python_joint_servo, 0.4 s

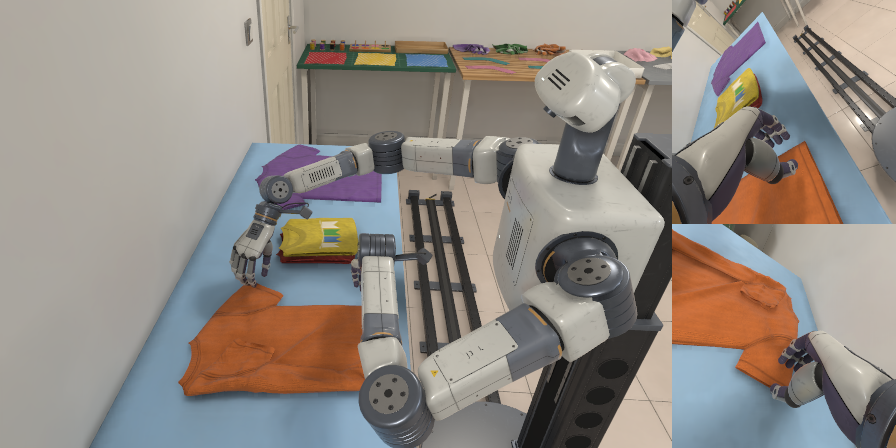R joints 78 33 -86 66 108 -50 -41, 675 -122 46, 3 6 -100, 44 89 7, 34, tips 15 22 125, 21 71 125, 4 72 125, -13 72 122, -28 74 109. L joints 64 23 -78 115 68 -67 2, 385 -71 50, 0 5 -100, -8 100 5, 34, tips 15 -23 124, 21 -71 125, 4 -72 126, -13 -71 122, -28 -74 109. Torso joints 609. Base. Camera 426 797 816, 5 -83 -55, -100 -6 1
right.servo_j([1.364, 0.573, -1.499, 1.151, 1.881, -0.876, -0.718])
right.gripper.move(0.034)
right.move_thumb(0.015, 0.022, 0.125)
right.move_index(0.021, 0.071, 0.125)
right.move_middle(0.004, 0.072, 0.125)
right.move_ring(-0.013, 0.072, 0.122)
right.move_little(-0.028, 0.074, 0.109)
left.servo_j([1.121, 0.400, -1.356, 2.009, 1.183, -1.168, 0.039])
left.gripper.move(0.034)
left.move_thumb(0.015, -0.023, 0.124)
left.move_index(0.021, -0.071, 0.125)
left.move_middle(0.004, -0.072, 0.126)
left.move_ring(-0.013, -0.071, 0.122)
left.move_little(-0.028, -0.074, 0.109)
torso.move(0.609)
base.move(0.000, 0.000, 0.000)

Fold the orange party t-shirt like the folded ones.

right.servo_j([1.346, 0.572, -1.497, 1.151, 1.872, -0.856, -0.728])
right.move_ring(-0.013, 0.071, 0.122)
right.move_little(-0.028, 0.073, 0.109)
left.servo_j([1.102, 0.404, -1.369, 2.000, 1.163, -1.151, 0.028])
left.move_thumb(0.015, -0.022, 0.125)
left.move_index(0.021, -0.070, 0.125)
